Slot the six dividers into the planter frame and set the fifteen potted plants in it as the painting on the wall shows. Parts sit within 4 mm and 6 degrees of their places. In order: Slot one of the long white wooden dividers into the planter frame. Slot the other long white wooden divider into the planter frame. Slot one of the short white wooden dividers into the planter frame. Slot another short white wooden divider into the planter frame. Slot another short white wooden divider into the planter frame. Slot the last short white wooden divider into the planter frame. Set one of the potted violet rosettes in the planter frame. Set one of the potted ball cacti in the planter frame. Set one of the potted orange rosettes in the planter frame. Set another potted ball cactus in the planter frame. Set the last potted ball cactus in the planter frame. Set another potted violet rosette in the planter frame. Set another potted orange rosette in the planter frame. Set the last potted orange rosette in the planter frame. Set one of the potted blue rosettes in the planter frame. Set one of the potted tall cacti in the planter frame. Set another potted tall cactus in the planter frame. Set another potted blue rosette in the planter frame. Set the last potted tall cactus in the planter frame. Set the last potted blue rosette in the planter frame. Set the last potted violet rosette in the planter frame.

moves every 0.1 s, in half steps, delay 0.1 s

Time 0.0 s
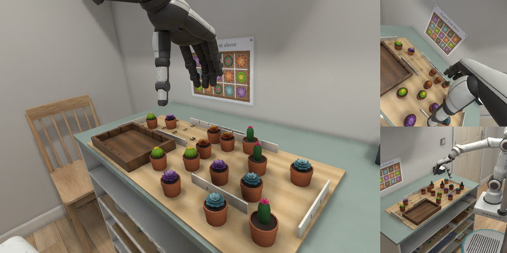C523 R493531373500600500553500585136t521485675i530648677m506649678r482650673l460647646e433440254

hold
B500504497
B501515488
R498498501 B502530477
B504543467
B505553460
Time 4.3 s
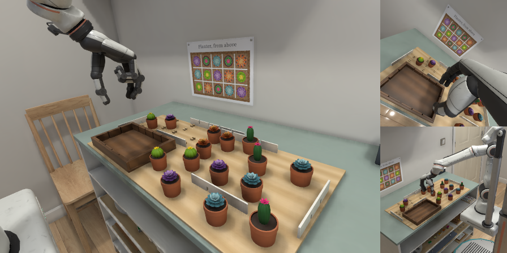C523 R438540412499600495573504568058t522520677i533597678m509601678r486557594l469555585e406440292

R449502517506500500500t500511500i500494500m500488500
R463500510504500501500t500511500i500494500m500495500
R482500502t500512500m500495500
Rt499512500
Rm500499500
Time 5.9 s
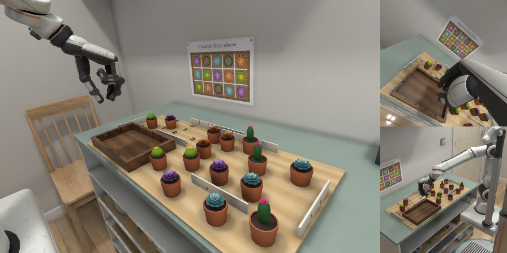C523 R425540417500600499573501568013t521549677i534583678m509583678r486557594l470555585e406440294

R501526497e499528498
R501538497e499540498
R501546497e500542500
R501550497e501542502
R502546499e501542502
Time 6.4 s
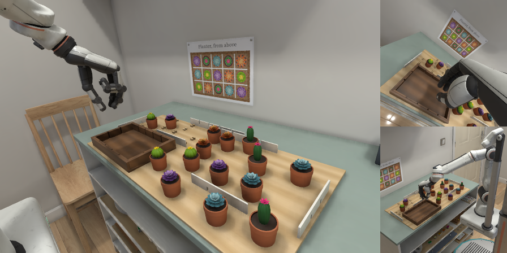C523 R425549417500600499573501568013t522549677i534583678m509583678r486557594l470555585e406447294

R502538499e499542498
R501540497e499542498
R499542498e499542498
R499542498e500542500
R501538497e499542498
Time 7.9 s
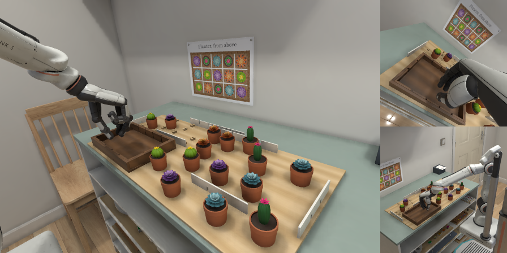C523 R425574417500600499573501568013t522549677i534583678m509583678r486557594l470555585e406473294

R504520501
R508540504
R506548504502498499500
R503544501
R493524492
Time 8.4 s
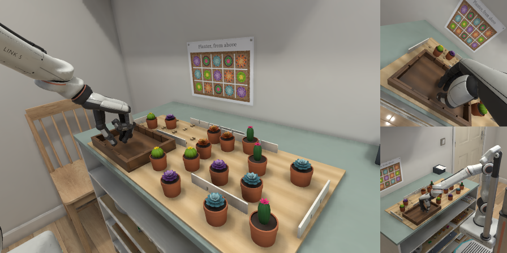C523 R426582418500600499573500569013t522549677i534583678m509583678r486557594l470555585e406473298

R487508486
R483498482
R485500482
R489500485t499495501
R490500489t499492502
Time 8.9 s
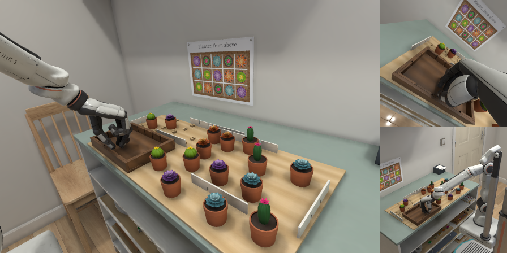C523 R423584415501600500573499569006t522556675i534583678m509583678r486557594l470555585e406473296

R498496494t498490502
R507494502t499488503
Rt499488503
R502498499
R499498498t499494501
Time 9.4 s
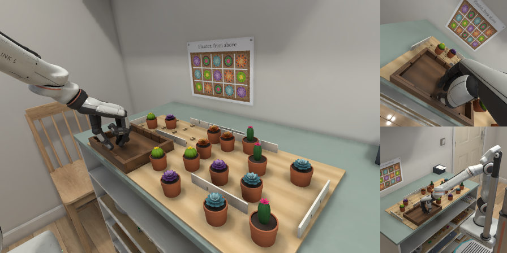C523 R423583415500600500573500569014t521548677i534583678m509583678r486557594l470555585e406473296

hold
Rt500496501
Rt500497501
R514496504t500499500
R536490513
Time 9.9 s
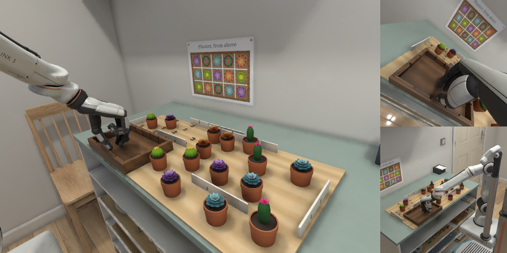C523 R423583415500600500572500569017t521545678i534583678m509583678r486557594l470555585e406473296

R559482524t501503499
R579476532502502499500t501504499
R591474539
R596472541503500497500t500502500
R596470541
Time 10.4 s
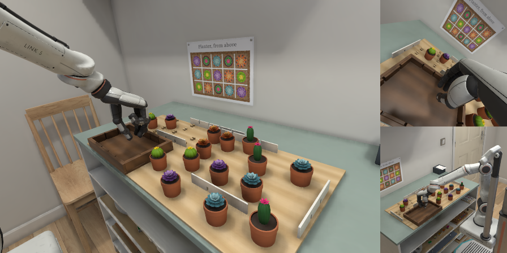C523 R442578424500600500573500569014t521548677i534583678m509583678r486557594l470555585e407474302

R596470539503500497500t500501500
R598472541505502496500
R599472542
R598472541502500495500
R598474541502500495500
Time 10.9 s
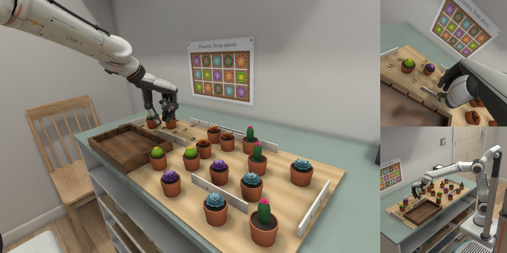C523 R469571436501600501573498569013t521549677i534583678m509583678r486557594l470555585e413476314

R598480541505500496500
R599486542505500496500
R599496542
R596510541505502496500
R584528535
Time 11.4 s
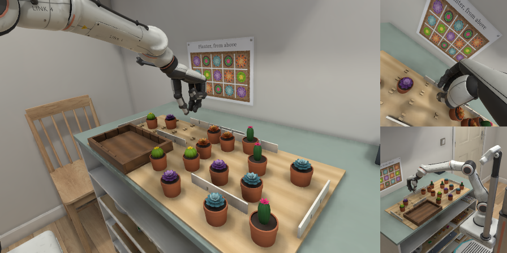C523 R495568448503600503573496569013t521549677i534583678m509583678r486557594l470555585e424483328

R562544526
R537548515502500495500
R517544507
R503528501
R499512498
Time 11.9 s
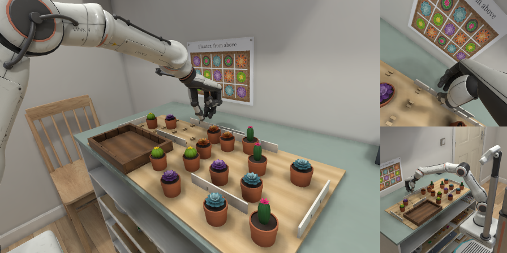C523 R508580453505600504573494568013t521549677i534583678m509583678r486557594l470555585e433490338

R499500498502500499500
hold
hold
R499506496
R499518496
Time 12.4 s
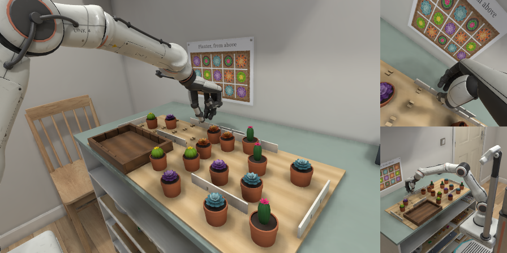C523 R508581453505600505573493568013t521549677i534583678m509583678r486557594l470555585e433490338

R501526497
R502524499
R499512498
hold
R499498498
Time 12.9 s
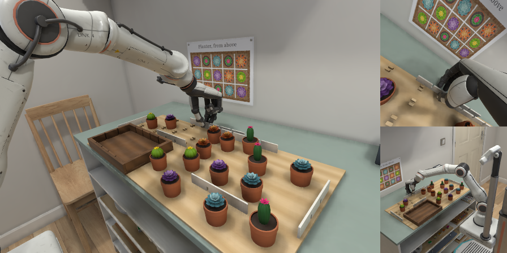C523 R508586453505600504573493568013t521549677i534583678m509583678r486557594l470555585e434491339

hold
hold
Rt500505500i500495500m500495500
hold
Rt500505500i499495500m500495500
Rt500505500i500495500m500495500
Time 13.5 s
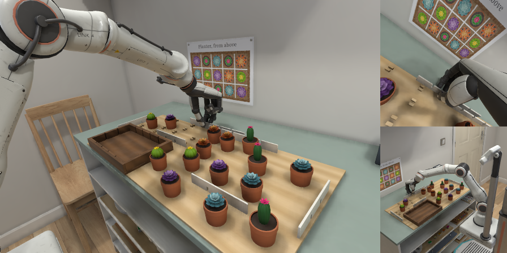C523 R508586453505600504573493568006t522553677i534580678m509580678r486557594l470555585e434491339

Rt500505500i500495500m500495500
Rt500503499i500499499m500499499
Rt501509496i498497498m500498497r500500497l501501497
Rt501515494i498495497m500495496r500500496l501501496
Ri498493498m500494497r500500496
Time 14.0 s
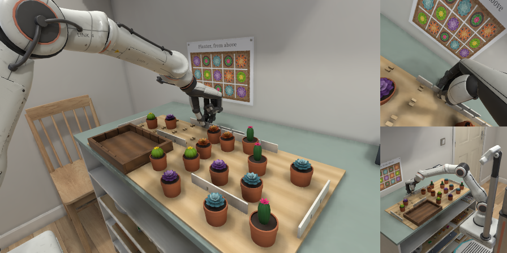C523 R508586453505600504573493568001t522555677i534577678m509577678r486557593l470556584e434491339

Rr500500496l501501496
Rr500500496
Rm499493497r500501496l500501497
Rr500501496l500501497
hold
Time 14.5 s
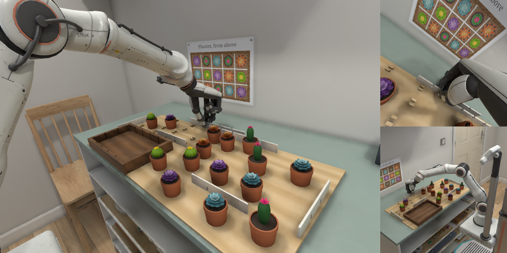C523 R508586453505600504573493568000t522556676i533577678m509577677r486557586l470557578e434491339

Rr499501496l500501497
hold
R499484498r499501497l500501497
R499460496
R487434494r500502499
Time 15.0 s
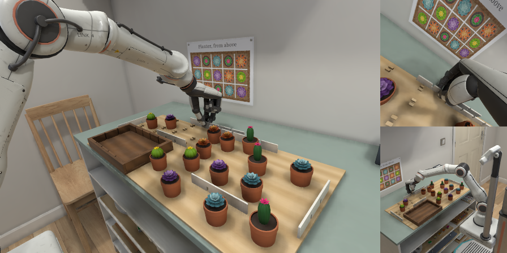C523 R508586453505600504573493568000t522556676i533577678m509577677r486559581l469559573e433491339

R470420491
R445424487
R422436482
R406454479
R402468478
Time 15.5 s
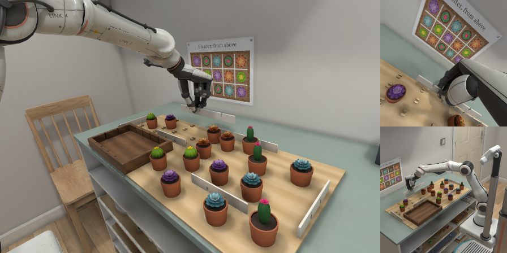C523 R497568451505600505573493568000t522556676i533577678m509577677r486560580l469559572e426484331

R397480478498500501500
R395488477
R392494475498500501500
R395498477
R397502476
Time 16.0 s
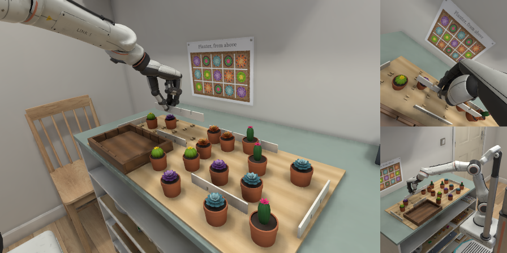C523 R469562445506600505573492568000t522556676i533577678m509577677r486560580l469559572e414478319

R395506477
R397512478498500501500
R400520479
R409528480
R427534483
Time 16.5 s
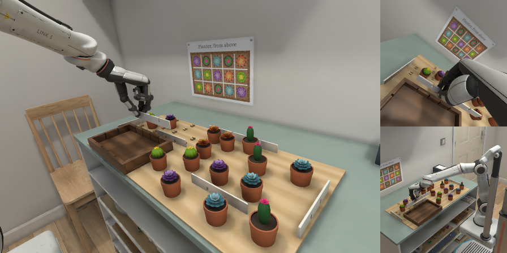C523 R441565440507600505573491568000t522556676i533577678m509577677r486560580l469559572e408475311

R449538488
R472538493
R489528498
hold
R501500497
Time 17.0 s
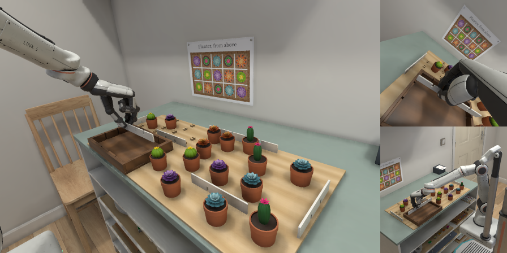C523 R429574437507600505573492568000t522556676i533577678m509577677r486560580l469559572e406475311

hold
hold
R499500498500498500500i499493497m499495498r500501499
R499502496
R500504494
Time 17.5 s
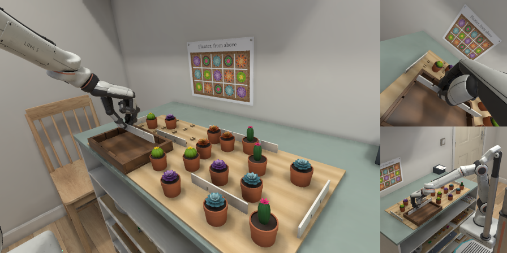C523 R429574437506600505572492569000t522556676i533576678m509577677r486560580l469559572e406475311

R500504494503500501500
R499506496
R499508496501498502500
R499508498
R501504497
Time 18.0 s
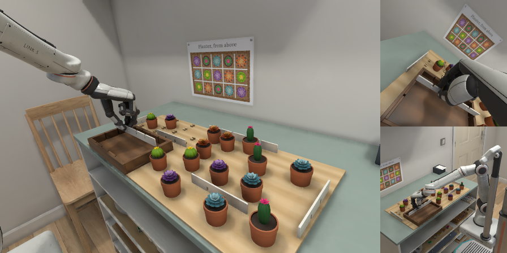C523 R429576437506600505572492569000t521556676i534576678m508577678r486561579l469559572e406475311

R499502498
hold
R499500498
R500502500
R502502499
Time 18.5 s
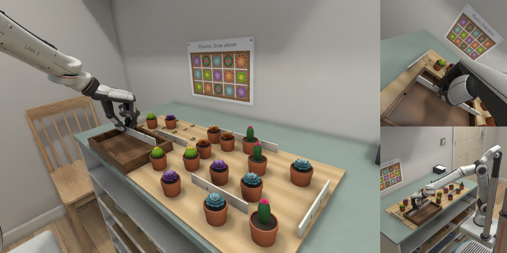C523 R429577437505600505572492569000t521557676i534576678m508577678r486561579l469559572e406475311

hold
R503504497
R502504495
hold
R501506496
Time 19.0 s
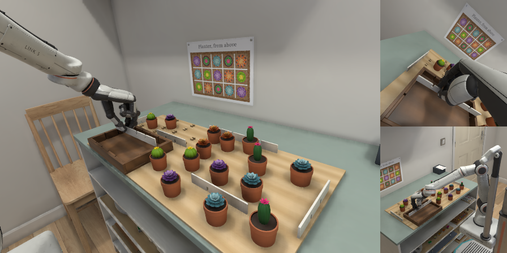C523 R429577437505600506572492569000t522557676i534577678m508577678r486561579l469559572e406475311

R499506498
R501498497500500500500
R503500497
hold
hold
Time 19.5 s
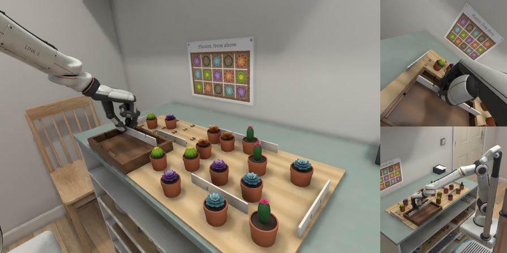C523 R429577437505600506572492569000t521557676i534577678m508577678r486561579l469559572e406475311

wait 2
Rt502512496m500493497
R501500496
R502496495
R501496497
R500496500500502500500
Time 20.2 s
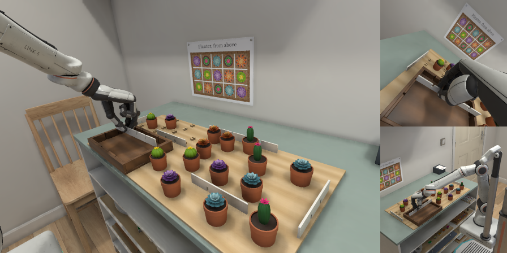C523 R429577436505600506572492569000t522557676i534577678m509577678r486561579l469559572e406475310

hold
R499498498502502499500
R499498498502504499500
hold
R499498498501502497500
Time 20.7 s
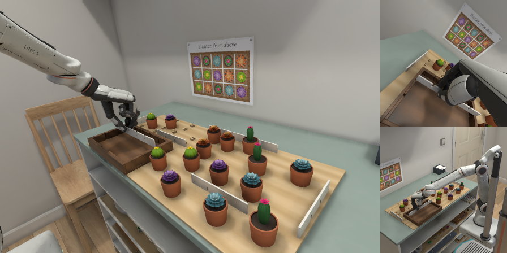C523 R429577436506600506573492567000t522557676i534577678m509577678r486561579l469559572e406475311

hold
R501502497
R501504497
R499504498
R499502496
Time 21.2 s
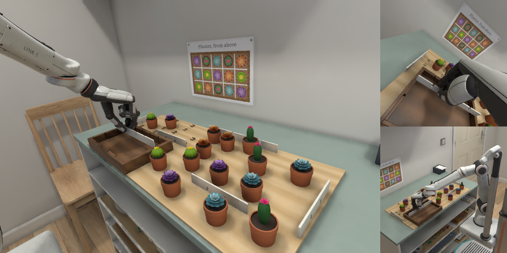C523 R429578436507600506574491567000t522557676i534577678m509577678r486561579l469559572e406475311

hold
R500500500
hold
R504500499
hold
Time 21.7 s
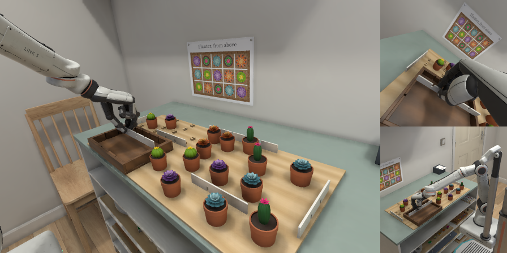C523 R429578437507600506574491567000t522557676i534577678m509577678r486561579l469559572e406475312

R502500495
R501502496500502500500
hold
R499502498t501511496
hold
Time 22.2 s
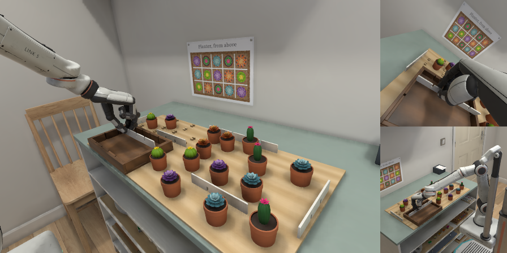C523 R429579436507600506574491566000t522557676i534577678m509577678r486561579l469559572e406475312

hold
hold
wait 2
R499498498
hold
hold
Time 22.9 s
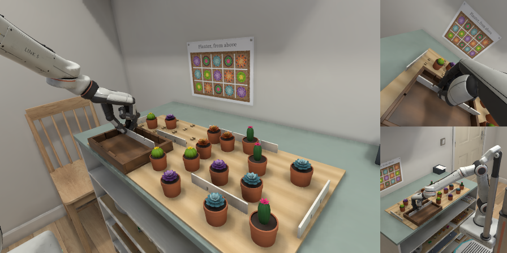C523 R429579436507600506574491566000t522556676i534576678m509577678r486561579l469559572e405475312

R499498498
R499502498
R499506498
R499510498
R499510498
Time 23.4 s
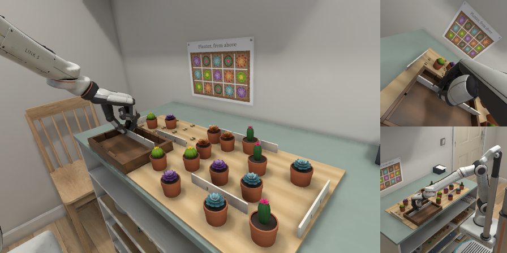C523 R429580437507600506574491566000t522556676i534576678m509577678r486561579l469559572e405475312

R501510497
R501508497
R499508498
R499508498
R499508498
